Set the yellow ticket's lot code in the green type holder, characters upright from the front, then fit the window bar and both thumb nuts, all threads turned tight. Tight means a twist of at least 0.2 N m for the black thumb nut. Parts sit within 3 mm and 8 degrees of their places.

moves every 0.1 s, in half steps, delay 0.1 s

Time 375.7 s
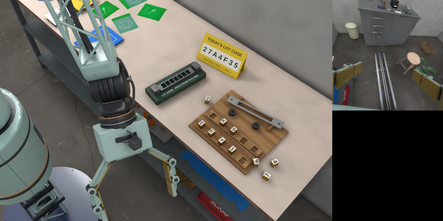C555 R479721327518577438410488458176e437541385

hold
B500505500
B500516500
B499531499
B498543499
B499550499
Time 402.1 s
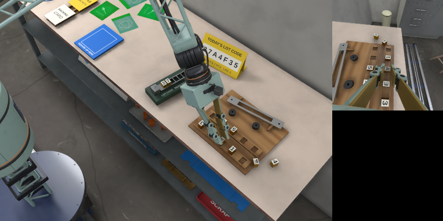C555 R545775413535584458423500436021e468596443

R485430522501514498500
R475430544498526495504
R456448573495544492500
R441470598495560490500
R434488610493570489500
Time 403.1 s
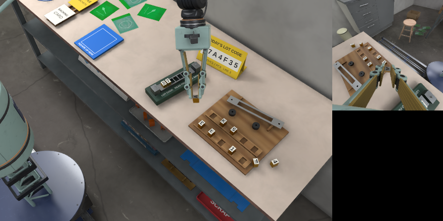C555 R522756449504580440402514511021e457593478

R431508613516584510500
R439514601518576515500
R457520571516556514500
R474522542513536511500
R488520521508520507500
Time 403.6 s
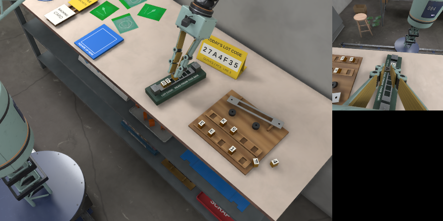C555 R504759480461584462436505577021e462603481

R495516507
R500510500
hold
R500500500
hold
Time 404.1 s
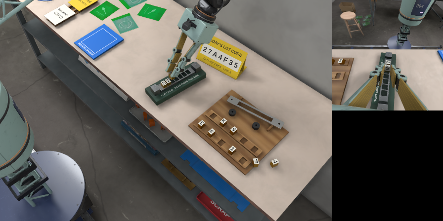C555 R503762482455584469443500582021e465606480

hold
hold
hold
R502504501
R502510501
R502518501
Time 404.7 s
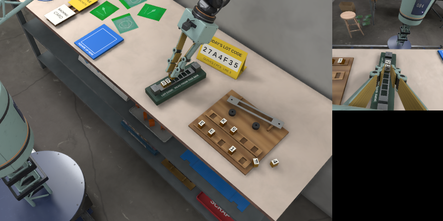C555 R502763483455584469443500582021e465607480

R500524500
R500528500
R500528500
R500518500
R500510500
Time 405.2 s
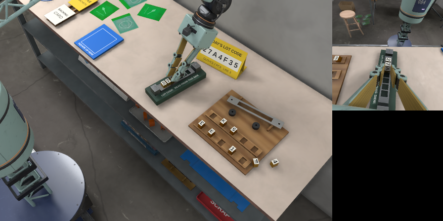C555 R503769483455583469443500582021e467612481

hold
hold
R500502500501500498513
hold
hold
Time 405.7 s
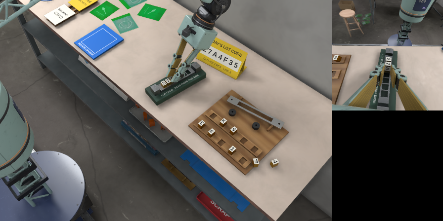C555 R503771483455584469443500582021e467612481

hold
hold
hold
hold
R500496500
R501490498
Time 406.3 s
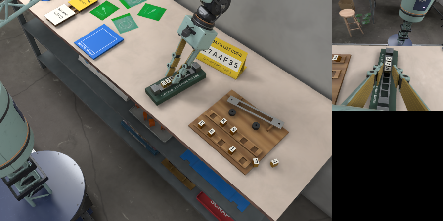C555 R503771483456584469443500582035e467612481

R501478498
R503468497502498501500
R516462485502492501500
R531466467503486499500
R552476445506478496500
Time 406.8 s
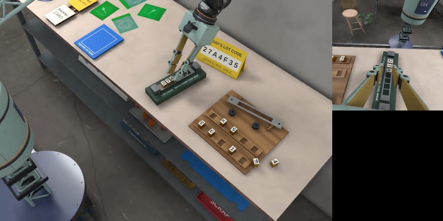C555 R505763480457585468439499580035e465607479

R569486427508470495500
R579496418508466495500
R583502413505464493500
R584502411503462492500
R585502414503460492500
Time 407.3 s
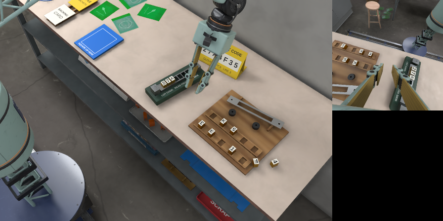C555 R525761459470589464419497559035e467604467

R585502414501460492500
R583502413498460493500
R583500413498460493500
R585500414496460492500
R585500414495460492500
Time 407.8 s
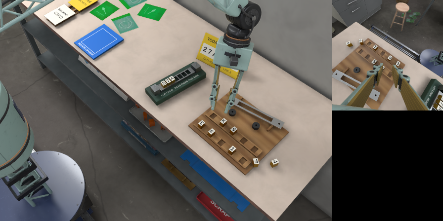C555 R545761438485590459405498530035e471606455

R584502416494460493500
R585500414494460493500
R584502411492462493500
R585502414489462494500
R585504414489460494500
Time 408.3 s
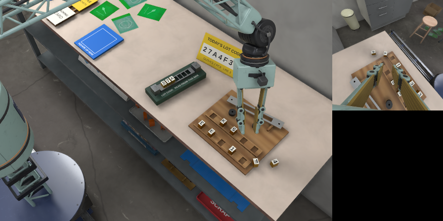C555 R570761411504589454400500492035e475611443

R582516417488462493500
R576530421487466495500
R563544440489472496500
R543548458491480495500
R523542479494488493500
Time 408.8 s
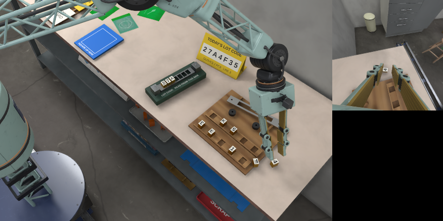C555 R590768391518585450407498463035e481622432

R509536493
R501522498
R499512502
hold
hold
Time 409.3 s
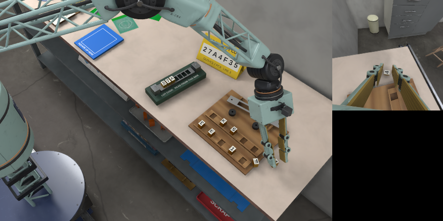C555 R592774390522583449408500460035e483628431

hold
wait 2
R500504500
R499508497
R499516497
R500518500
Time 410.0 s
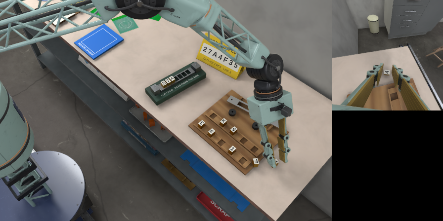C555 R592775390522583449408500460035e483628431

R501516503
R502508501
R500504500
hold
R500500500
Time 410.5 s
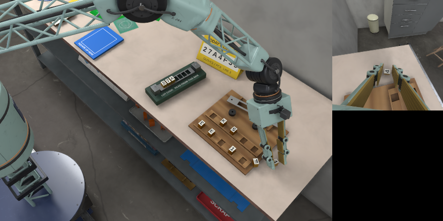C555 R592779390522583449408500460035e484631431

R500498500498500499482
hold
R500500500
hold
hold
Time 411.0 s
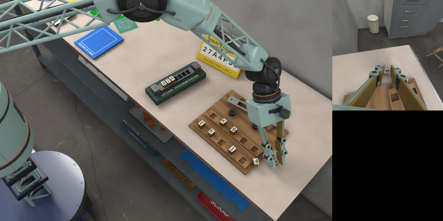C555 R592778390522583448408500460022e484631431

hold
R500500500500500500492
hold
hold
R500494500
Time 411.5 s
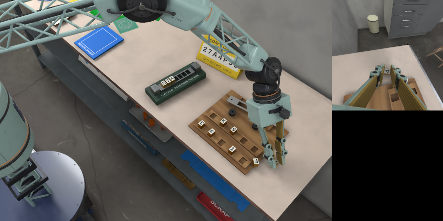C555 R592778390522583448408500460021e484631431

R500484500
R500462500
R497440503504504499500
R489426513511514498500
R479426522521526495500
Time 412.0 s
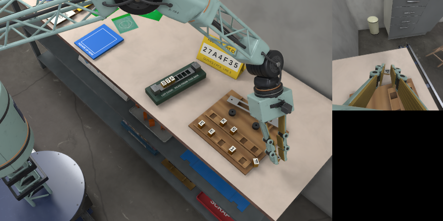C555 R591771390523583449408501461021e482625431

R464442536532544493500
R452458549544562491500
R446480559550570491500
R443494562553574494500
R444500560555576497500
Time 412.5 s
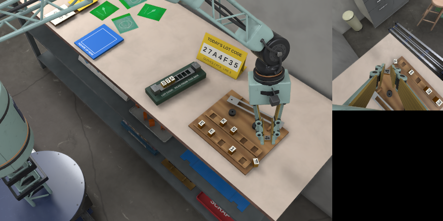C555 R580757403512595472403517515021e475608427

R446502561553578500500
R443500562554580503500
R446500561553580507500
R444498558552580510500
R446500561550580514500
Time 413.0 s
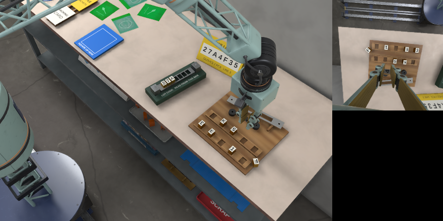C555 R565757419507599510441496581021e469598418

R446500561547580517500
R446500561546582519500
R446500561545582523500
R444498560544580527500
R444498560540580530500
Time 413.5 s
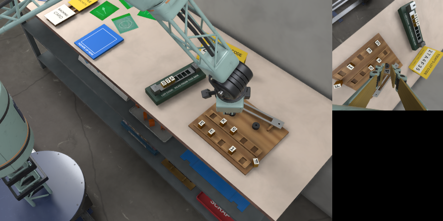C555 R550757436513590542516457589021e464591410

R446500559538580531500
R446498559535578532500
R444500560533576533500
R444502560530574534500
R444500560528572534500
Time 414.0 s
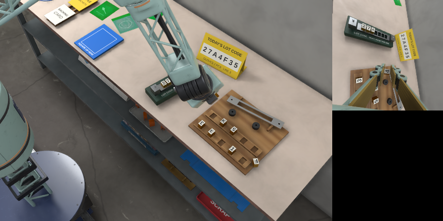C555 R535757452527580554580450534021e460584411

R446500559524570532500
R446500559520566533500
R444500558518564532500
R444500558517562530500
R444502558516562527500
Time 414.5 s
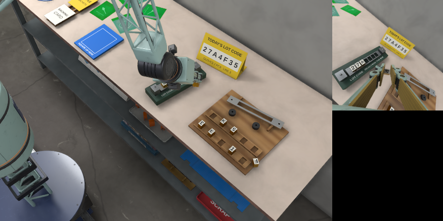C555 R520757468539578548591476466021e456577425

R446502559512560526500
R448504554509556522500
R454512549508550518500
R468518535506536513500
R482520521504520508500
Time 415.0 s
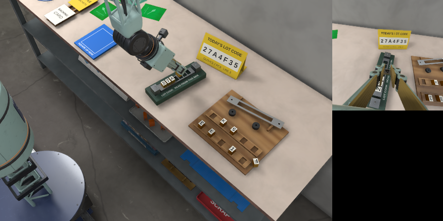C555 R506759482545582535563498422021e450573448

R493518508
R497514503502502501500
hold
R501502498
hold
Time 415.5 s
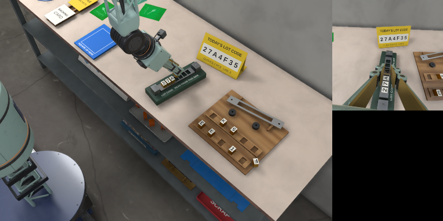C555 R505762484546583533558501418021e451575453

R500500500
hold
hold
hold
R500504500498502499500
R500508500
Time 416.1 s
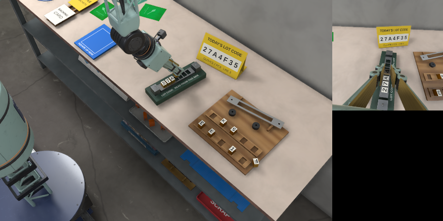C555 R505763484546583533558501418021e451576453

R499518502498502499500
R498524499
R500528500
R500526500
R500518500
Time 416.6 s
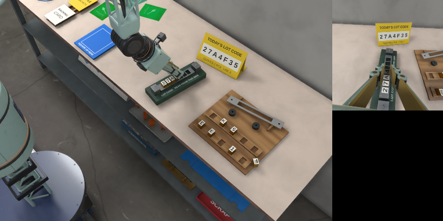C555 R505768484546583531557499418021e455580455

R500512500
hold
hold
R500502500499500502513
hold
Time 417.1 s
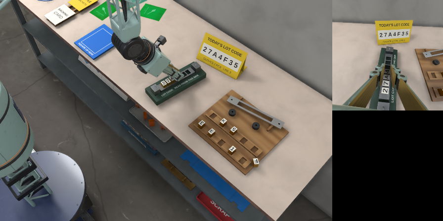C555 R505770484546583531557499418021e457583456

hold
hold
hold
R500496500
R500490500
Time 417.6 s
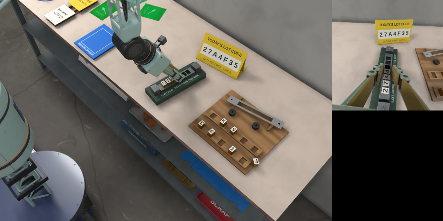C555 R505771484546583531557500418035e457583456

R501478498
R502468494
R513462481500502500500
R526464463500506500500
R544476437500510500500
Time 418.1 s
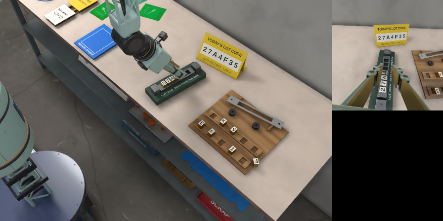C555 R507763481547583531556499417035e453577453

R560488418500514500500
R569496406500514500500
R570500402499516497500
R570500402499518497500
R570500402499518497500
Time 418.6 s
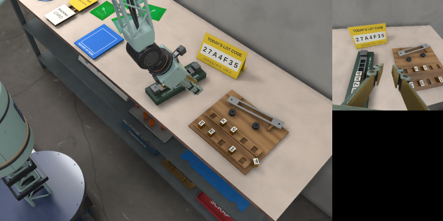C555 R523761458550583525545500411035e454575437

R573498401497516497500
R570498402498516495500
R572498403499518496500
R570500402499518496500
R572500403498518495500
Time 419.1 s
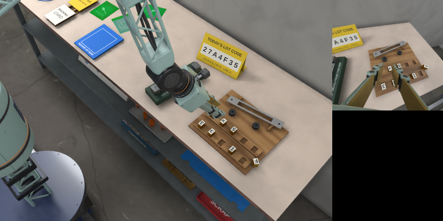C555 R543761430554582518531500405035e457580420

R572498403498518495500
R573498401499518496500
R570502402500516494500
R569512406498516493500
R566522413498516493500
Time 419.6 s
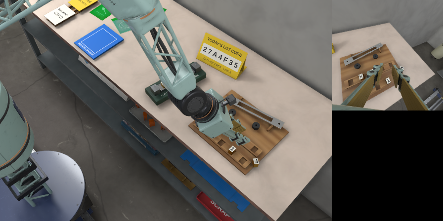C555 R560761406558581511518500402035e461586405

R555534433500514494500
R537540452499510496500
R519534477
R508528495
R502516501497502497500
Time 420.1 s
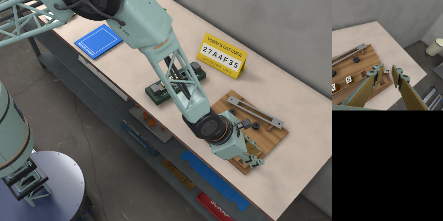C555 R572770389560580506509501400035e467598396

R501510503
hold
hold
hold
hold
hold
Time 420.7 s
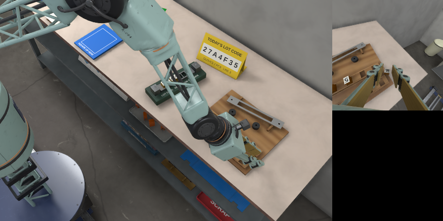C555 R572772389561579505509499400035e468600397

R500504500
R500508500502500501500
R500514500
R500518500
R500516500
R500510500501500498482
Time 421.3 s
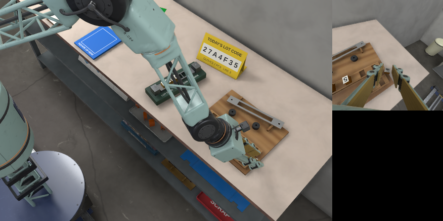C555 R572775389561579505509500400035e469603396

R498504499
R498502499500500500500
hold
hold
hold
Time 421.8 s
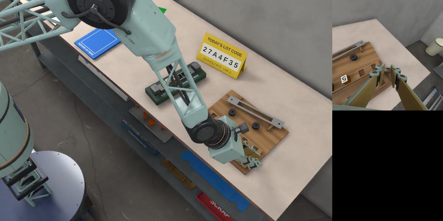C555 R572776389561579506509500400022e470604396

R500500500500500500492
R500494500
R500484500
R499462502
R499440504500496500500
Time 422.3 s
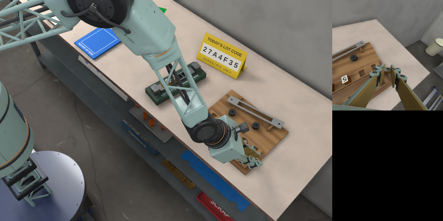C555 R572775389561579506508500400021e469603396

R491428514496488499500
R483430528494476498500
R474450548493460495500
R462470563492446493500
R457488571495438490500
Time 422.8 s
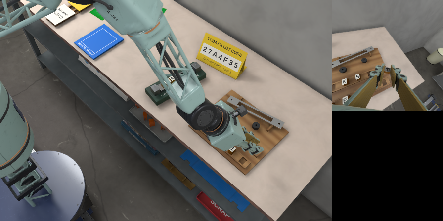C555 R569758395562578512526495403021e461589397

R455498575497434490500
R454502575498432489500
R453502576500432487500
R454500575500430487500
R454502575500428487500
